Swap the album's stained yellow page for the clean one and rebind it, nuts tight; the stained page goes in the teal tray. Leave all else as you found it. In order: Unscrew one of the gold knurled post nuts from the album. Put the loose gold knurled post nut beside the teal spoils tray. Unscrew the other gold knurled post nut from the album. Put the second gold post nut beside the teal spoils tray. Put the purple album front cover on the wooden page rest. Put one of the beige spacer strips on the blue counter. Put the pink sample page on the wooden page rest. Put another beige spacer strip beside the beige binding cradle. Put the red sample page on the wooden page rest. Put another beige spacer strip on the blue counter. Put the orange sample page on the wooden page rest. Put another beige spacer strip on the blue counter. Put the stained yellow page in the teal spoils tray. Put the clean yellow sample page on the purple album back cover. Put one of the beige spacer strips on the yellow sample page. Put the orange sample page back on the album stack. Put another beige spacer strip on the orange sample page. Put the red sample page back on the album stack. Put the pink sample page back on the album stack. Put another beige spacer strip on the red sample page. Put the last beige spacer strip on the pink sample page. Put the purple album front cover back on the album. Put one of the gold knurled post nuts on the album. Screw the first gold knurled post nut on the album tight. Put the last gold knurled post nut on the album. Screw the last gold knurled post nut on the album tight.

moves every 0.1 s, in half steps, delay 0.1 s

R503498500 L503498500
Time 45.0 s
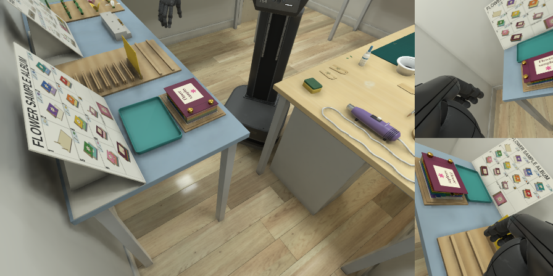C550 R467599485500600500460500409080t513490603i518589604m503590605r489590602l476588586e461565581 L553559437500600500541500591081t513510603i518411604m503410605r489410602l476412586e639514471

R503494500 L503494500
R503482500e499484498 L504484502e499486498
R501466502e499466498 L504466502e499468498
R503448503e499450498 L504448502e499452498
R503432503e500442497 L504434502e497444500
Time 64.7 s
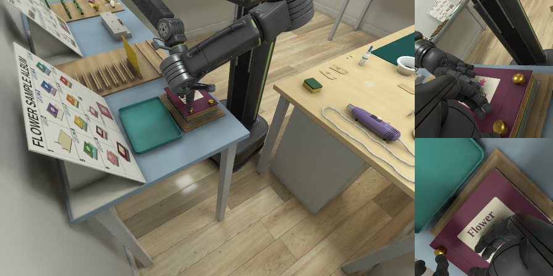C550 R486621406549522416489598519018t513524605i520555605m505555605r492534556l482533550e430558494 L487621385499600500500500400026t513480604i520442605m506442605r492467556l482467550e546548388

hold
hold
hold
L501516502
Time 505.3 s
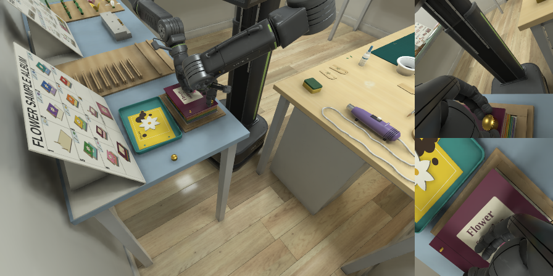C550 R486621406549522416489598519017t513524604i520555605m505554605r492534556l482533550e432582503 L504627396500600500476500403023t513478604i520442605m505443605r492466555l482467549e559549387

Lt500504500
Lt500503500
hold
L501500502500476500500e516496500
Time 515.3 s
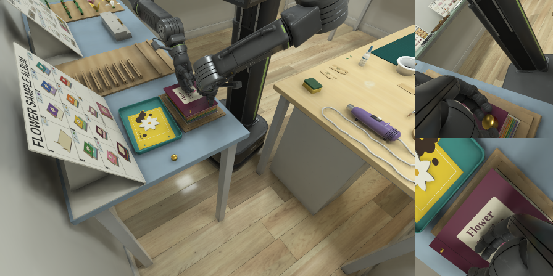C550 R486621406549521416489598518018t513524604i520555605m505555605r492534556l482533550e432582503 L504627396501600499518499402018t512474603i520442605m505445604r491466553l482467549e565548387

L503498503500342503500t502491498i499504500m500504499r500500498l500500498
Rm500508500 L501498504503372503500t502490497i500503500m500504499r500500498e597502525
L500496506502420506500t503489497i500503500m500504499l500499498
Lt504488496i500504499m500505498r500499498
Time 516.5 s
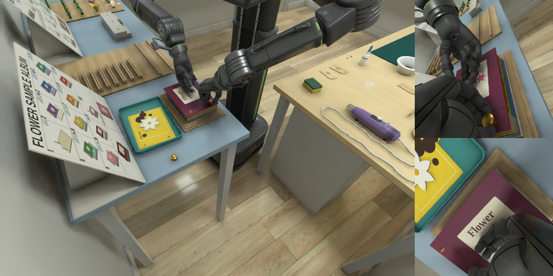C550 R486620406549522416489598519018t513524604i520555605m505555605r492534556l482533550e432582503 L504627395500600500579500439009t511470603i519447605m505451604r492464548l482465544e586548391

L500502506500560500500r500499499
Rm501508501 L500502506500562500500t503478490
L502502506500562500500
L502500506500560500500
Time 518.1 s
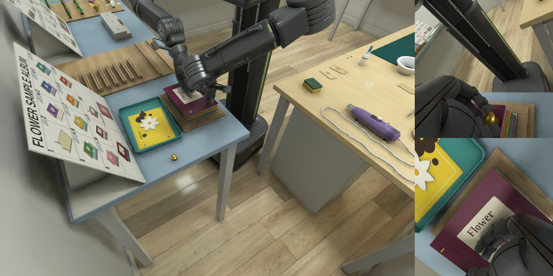C550 R486620406549521416489598518017t513524604i520555605m506554604r492534556l482533550e432582503 L503627396499600500478500403008t517472604i519444605m504458600r492464547l481465543e559549387

Lt499503500i500497500m500492502
Rm500510502 Lt497508500i500494500m501485504r500500502l500500502
Lt496509500i501494500m501481505r500502505l501502504
Lt496509500i501495500m501479506r500501503l500501503
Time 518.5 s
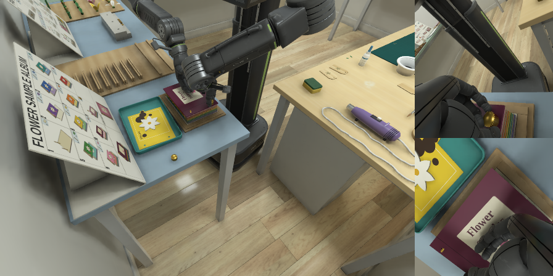C550 R486620406549521416489598518018t513524604i520555605m506554605r492534556l482533550e432582503 L503627396499600500477500403018t515476604i519440605m504451602r492464548l481465544e559549387

Li501497501m501491503r500501504l501501504
R500508503 Lt499501501m501500501r500501505l500501504
Lt500498500i500504500m500503500r500501504
Lt501497500i500502500m500501500l500500501
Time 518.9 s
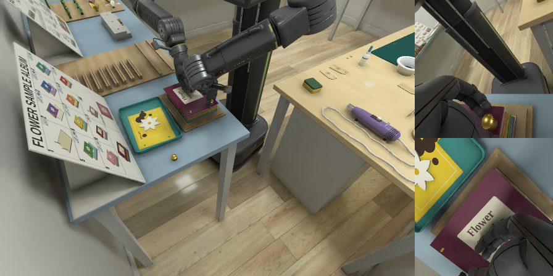C550 R486620406549521416489598518018t513524604i520555605m505555605r492534556l482533550e432582503 L504627396499600500477500403032t512483604i520437606m505439605r492466554l482467549e559549387

Lt502488498i499506499m500505498r500500499l501500499
L500498500t502480495i499509498m500509497r500500497l501500498
Re501506504 L497484497500494500500t502477492i499512497m500511496e500488500
L495470494500486500500t501485495i499508498m500507498r500500498l501500498
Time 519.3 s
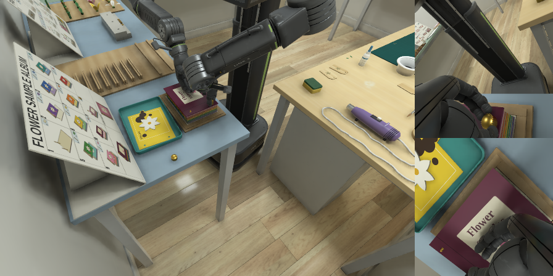C550 R486620406549521416489598518018t513524604i520555605m505555605r492534556l482533550e432582503 L504627396500600500477500403013t513471603i519445604m505446603r492466553l482467549e559549387

Rm500508501 L491460487500470500500t499512503i501496502m500494503r500500502l500500501
L486460478500454500500t499515503i500496502r500500502
L481474466500434500500t499515503m500494502
L476484457500420500500t500504500i500499500m500499500r500500501l500500501e533494498
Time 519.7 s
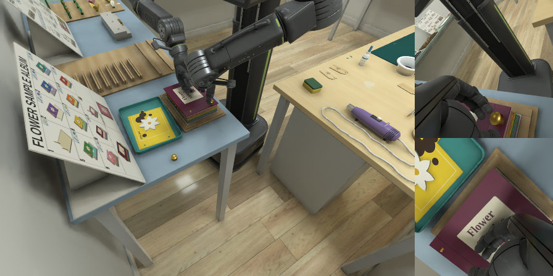C550 R486620406549521416489598518018t513524604i520555605m505555606r492534556l482533550e432582503 L502622393500600500494500400025t512479605i520442606m505442606r492466554l482467549e561547387

L474490451500410500500e535496501
L474492448500404500500e537496500
L470494444500404500500t500499500e533498501
L468498441500404500500e524500501
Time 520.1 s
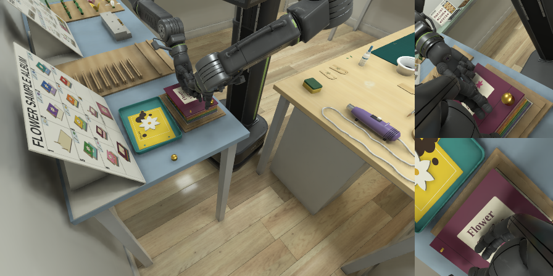C550 R486620406549521416489598518018t513524604i520555605m505555605r492534556l482533550e432583503 L498620384500600500548500412026t513480604i520442606m505441605r492466555l482467550e568546387

L463502435500408500500e516506500
Re501510504 L459508430498410501500e508512501
Re500502503 L455512425498412501500e497512500
L454514421498412501500e483506499
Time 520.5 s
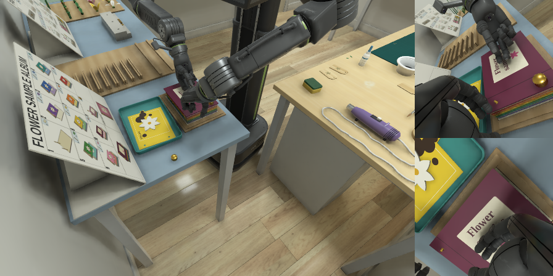C550 R486621406549521416489598518018t513524604i520555605m505555605r492534556l482533550e432583503 L492621374501600501581500441026t513480604i520442606m505441605r492466555l482467550e570546387

Rm501508500 L453514420498414501500e472500498
L451516421498414501500e465502499
L451516421498414501500
L451516421497416503500
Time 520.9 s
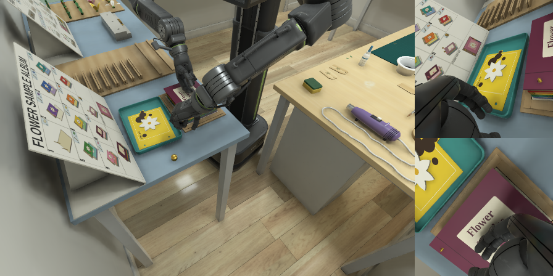C550 R486621406549521416489598518017t513524604i520555605m506554604r492534556l482533550e432582503 L485624362501600501599499485026t513480604i520442606m505441605r492466555l482467550e567547387

Rm500509502e502506506 L455520428497422503500e443502501
L460528437496434501500e443512504
L470540455497450500500
L478544468497466500500
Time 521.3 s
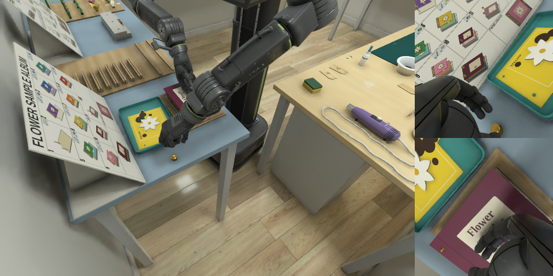C550 R486620406549521416489598518018t513524604i520555605m505555605r492534556l482533550e432582503 L478627350500600501596500527026t513480604i520442606m505441605r492466555l482467550e558547387

L489536483498480501500
hold
hold
hold
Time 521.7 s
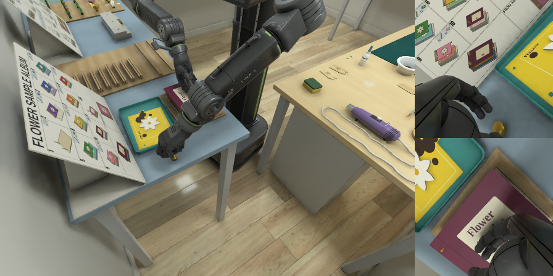C550 R486621406549521416489598518018t513524604i520555605m505555605r492534556l482533550e432582503 L476632347500600501593500538026t513480604i520442606m505441605r492466555l482467550e553551388

hold
hold
hold
hold
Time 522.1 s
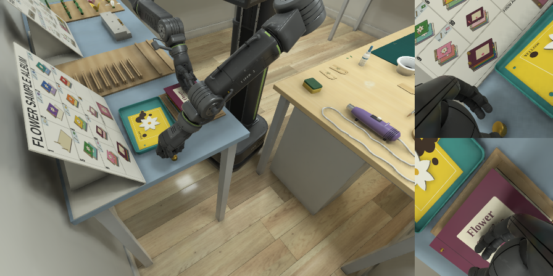C550 R486621406549521416489598518018t513524604i520555605m505555605r492534556l482533550e432582503 L476633347500600501593500538026t513480604i520442606m505441605r492466555l482467550e553551388

hold
hold
hold
Rm500508500
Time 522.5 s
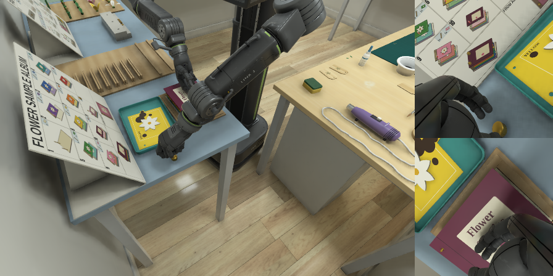C550 R486621406549521416489598518018t513524604i520555605m505555605r492534556l482533550e432582503 L476633347500600501593500538026t513480604i520442606m505441605r492466555l482467550e553551388

hold
hold
hold
hold
